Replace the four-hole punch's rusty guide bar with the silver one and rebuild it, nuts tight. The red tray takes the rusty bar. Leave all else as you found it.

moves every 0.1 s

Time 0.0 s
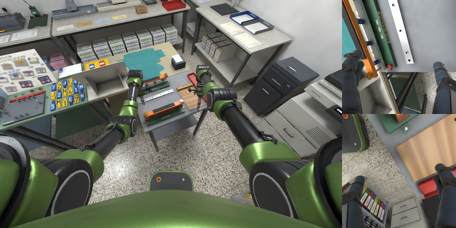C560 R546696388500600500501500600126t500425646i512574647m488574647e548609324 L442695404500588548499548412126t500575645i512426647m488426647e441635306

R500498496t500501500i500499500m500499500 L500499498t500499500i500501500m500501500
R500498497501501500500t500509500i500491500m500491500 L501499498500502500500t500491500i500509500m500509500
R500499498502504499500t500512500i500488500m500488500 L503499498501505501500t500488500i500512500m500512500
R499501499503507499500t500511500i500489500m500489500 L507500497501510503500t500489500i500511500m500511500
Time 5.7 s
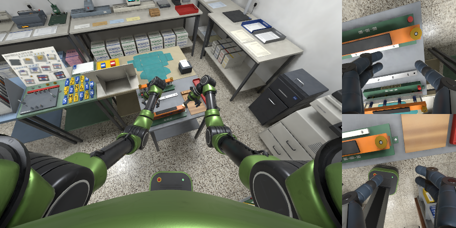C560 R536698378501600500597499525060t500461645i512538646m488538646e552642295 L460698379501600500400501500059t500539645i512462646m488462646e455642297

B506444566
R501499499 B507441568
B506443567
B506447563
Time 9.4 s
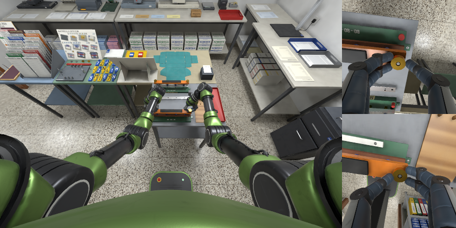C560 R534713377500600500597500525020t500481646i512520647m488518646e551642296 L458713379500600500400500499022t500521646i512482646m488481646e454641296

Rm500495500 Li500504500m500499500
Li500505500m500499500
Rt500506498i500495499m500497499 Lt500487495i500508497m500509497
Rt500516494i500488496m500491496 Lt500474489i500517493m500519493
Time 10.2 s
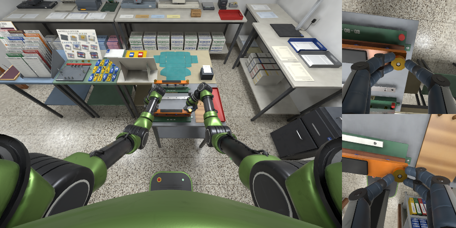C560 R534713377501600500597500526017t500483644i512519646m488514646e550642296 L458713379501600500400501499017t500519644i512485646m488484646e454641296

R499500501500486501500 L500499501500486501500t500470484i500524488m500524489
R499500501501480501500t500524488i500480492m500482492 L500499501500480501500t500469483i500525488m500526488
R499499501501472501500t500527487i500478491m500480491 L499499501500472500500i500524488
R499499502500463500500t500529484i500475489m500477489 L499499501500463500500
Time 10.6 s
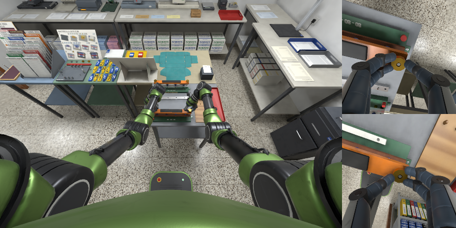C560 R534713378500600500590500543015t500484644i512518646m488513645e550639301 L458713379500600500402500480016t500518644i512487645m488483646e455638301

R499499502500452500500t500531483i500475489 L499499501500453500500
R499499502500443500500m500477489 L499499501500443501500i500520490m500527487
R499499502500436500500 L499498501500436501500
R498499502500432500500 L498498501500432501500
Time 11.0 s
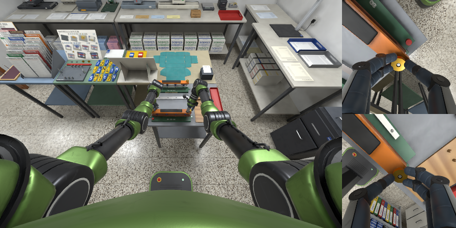C560 R534713379500600501553499585015t500483644i512518646m488513645e547629312 L458713380500600501428500430015t500518644i512488645m488484646e454628312

R498499501500431500500 L498498500499431500500
R498499500499430500500 L498498499499431500500
R497499500499431500500 L498498499499431499500
R497499500499431500500 L498498499499431499500
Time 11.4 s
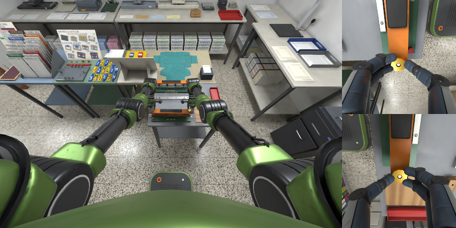C560 R534713379500600500479500598015t500483644i512517645m488512645e540620318 L458713379499600501496500400015t500518644i512488645m488484646e449620319

R497499499500431500500 L498498498500431499500
R497499498500431500500 L498498498500431499500
R498499498500431499500 L498498498500431499500
R498499498500431499500 L499498498500432499500
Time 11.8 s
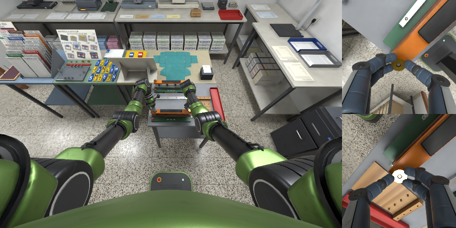C560 R534713378499600500418499557015t500483644i512517645m488512645e537632307 L458713379499600501566501425015t500518644i512488645m488484646e443632309

R498499497501431499500 L499498497500432499500
R498499497501431499500 L499498497500431499500
R499499497501431499500 L499499497500431498500
R499499497501431499500 L500499497500431498500
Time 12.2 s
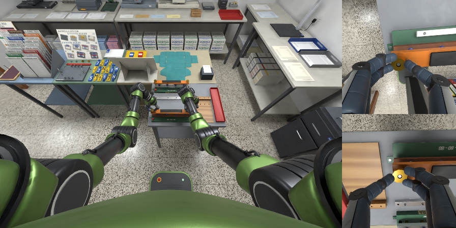C560 R534713378499600500401499484015t500483644i512517646m488513645e538643292 L458713379499600500600501491015t500518644i512488645m488484646e440643294

R499499497501431499500 L500499497501431499500
R500499497501431499500 L500498497501431499500
R500500497501431499500 L501499497501431500500
R501500497501431500500 L501499497501432499500
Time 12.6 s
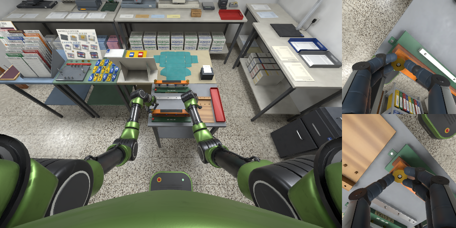C560 R534713378499600498440498420015t500483644i512517646m488513645e542650280 L458713379499600499578501563015t500518644i512488645m488484646e442651281

R501499498502443500500 L502498498502443499500
R502499498502463500500 L502498498502463499500t500471484m500527486
hold
hold
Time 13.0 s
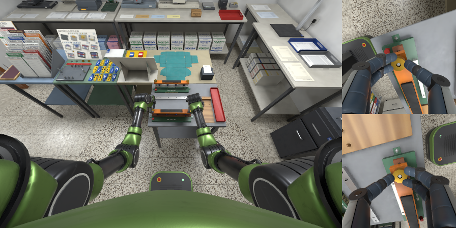C560 R534713378500600499485499401015t500483644i512518646m488513645e545653275 L458713379501600500538500592015t500518644i512488645m488484646e444653276

hold
hold
R502499498500501500500t500524489i500481492m500482492 L502498498500501500500t500477489i500516493m500521490
R501499498500504500500t500508497i500493498m500494498 L502498498500504500500t500492497i500505498m500508497
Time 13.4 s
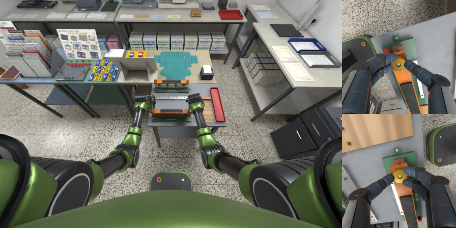C560 R534713378500600499486499401015t500483644i512518646m488513646e546653275 L458713379500600500538500593015t500518644i512488645m488483646e444653276

R501499498500509500500t500499500i500501500m500501500 L502499498500509500500t500501500i500499500m500499500
R502500498501516500500t500498500i500502500m500502500 L502499498500516500500t500502500i500498500m500498500
R502500498500533500500t500497500i500503500m500503500 L502499498500533500500t500503500i500497500m500497500
R502500498500550500500t500497500i500504500m500504500 L501499498500551500500t500504500i500497500m500497500
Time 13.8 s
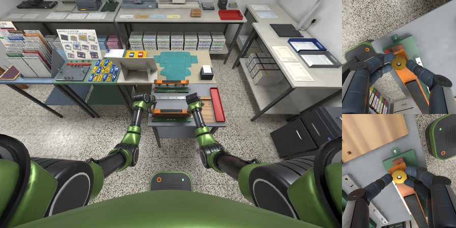C560 R534713378499600499464499407022t500479644i512520646m488516646e544652277 L458713379500600499558501582022t500522644i512484646m488481646e443652278

R501500499500564500500t500494500i500505500m500510500 L501499499500564500500t500506500i500491500m500495500
R501499500500570499500t500494500m500510500 L501499500501570499500t500506501i500490500
R500499500500572499500t500494501m500507501 L501498500501572498500t500504501m500496500
R500498500500572498500t500499501m500502501 L501498499500572498500t500500501i500497501
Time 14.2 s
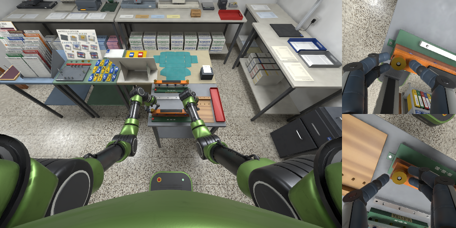C560 R534713378498600499409498458035t500473645i512525646m488525646e540648286 L458713379499600500598501519035t500528645i512475646m488476646e441648287

R500498499500572499500 L500498499500572499500
R500497499500572499500 L501498498499572499500
R501498498499573499500 L501498498499573499500
R501498498499573499500i500500501 L501498497499573500500
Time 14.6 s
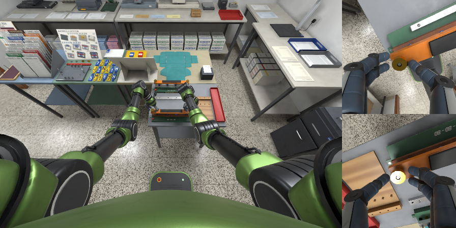C560 R534713378499600501407499537034t500474645i512525646m488525647e537637300 L458713379500600501581501442034t500526645i512475647m488475646e442638302

R501498497499572500500 L501498497499572500500
R501497497499572500500 L501497497499572500500
R501497497499572501500 L500497497499572501500
R501497496499573501500 L500497496499573501500
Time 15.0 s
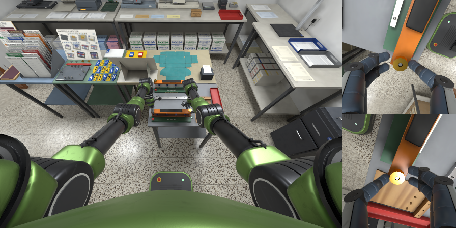C560 R534713378500600501462499592034t500474645i512525647m488525647e539624314 L458713379501600501514501401034t500526645i512475647m488475646e447624315

R500497496499573501500 L500497496499573501500
R500497496499573501500 L500497496500573501500
R500497496500573501500 L499497496500572501500
R500497496500572502500 L499497495501572502500
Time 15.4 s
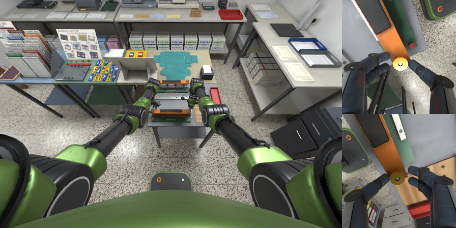C560 R534713378502600500541499591034t500474645i512525647m488525647e545624314 L458713379502600500438501421034t500526645i512475647m488475646e453625313

R499498496501572502500 L498498496501572502500
R499498497501572502500 L499498497501573502500
R498499498501573502500 L498499498501573501500
R498498499501573502500 L498499499501573501500
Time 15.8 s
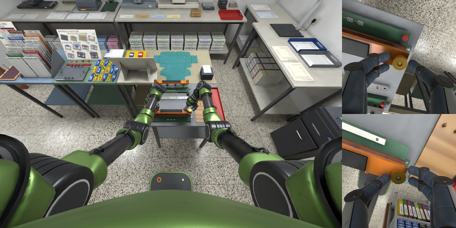C560 R534713378502600500594499534034t500474645i512525647m488525647e550638301 L458713379502600499400501491034t500526645i512475647m488475646e454638300

R498498499501573501500 L498499499501572501500
R499498499501573501500 L499499499502572501500
R499499499501573501500 L499499499502573501500
R499499500502572501500 L499499499502573500500
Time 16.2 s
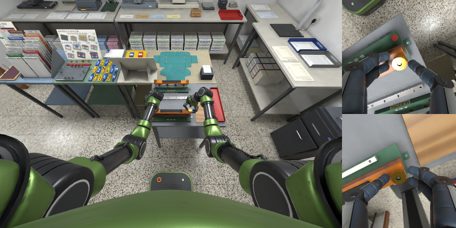C560 R534713378501600498589498455034t500474645i512525647m488525647e550648286 L458713379500600498425502566034t500526645i512475647m488475646e451648286

R499498500502571500500 L499499500502572500500
R499498501503568500500 L499498501502568499500
R498498501503550500500 L499498501503550499500
R498498501503529500500
